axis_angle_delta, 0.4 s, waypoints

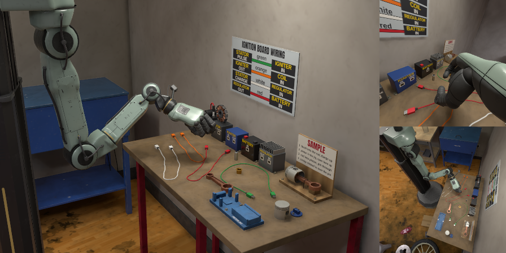R 593 82 103, 51 13 -85, 58 -78 23, 16, tips 22 32 129, 23 81 130, 8 52 90, -13 48 80. Base. Camera 217 -1505 734, 18 92 -35, 98 -19 0

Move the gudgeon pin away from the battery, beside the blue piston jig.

position: 10.0 -4.7 -5.4; rotation: 0.54 0.00 -0.84 25.5; gripper: 1.5; thumb: 0.0 0.0 0.0; index: 0.0 0.0 0.0; middle: 0.0 0.0 0.0; ring: 0.0 0.0 0.0
base: 0.0 0.0 0.0
